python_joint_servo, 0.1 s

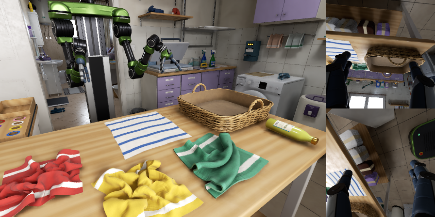R joints -13 2 144 -21 -94 -161, 470 -178 1053, 26 0 -97, -93 27 -25, 126, tips 0 -75 146, 12 74 147, -12 74 147. L joints 10 23 119 -34 -99 -106, 626 360 1092, 58 -1 -82, 1 100 0, 126, tips 0 75 145, 12 -74 147, -12 -74 147. Torso joints 620. Base. Camera 1600 -305 1263, -79 49 -36, 52 85 0
right.servo_j([-0.232, 0.033, 2.516, -0.363, -1.642, -2.814])
right.gripper.move(0.126)
right.move_thumb(0.000, -0.075, 0.146)
right.move_index(0.012, 0.074, 0.147)
right.move_middle(-0.012, 0.074, 0.147)
left.servo_j([0.167, 0.394, 2.078, -0.594, -1.723, -1.847])
left.gripper.move(0.126)
left.move_thumb(0.000, 0.075, 0.145)
left.move_index(0.012, -0.074, 0.147)
left.move_middle(-0.012, -0.074, 0.147)
torso.move(0.620)
base.move(0.000, 0.000, 0.000)

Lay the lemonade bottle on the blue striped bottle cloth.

right.servo_j([-0.231, 0.033, 2.517, -0.363, -1.643, -2.815])
left.servo_j([0.167, 0.394, 2.080, -0.594, -1.724, -1.847])
base.move(0.049, 0.001, 0.000)
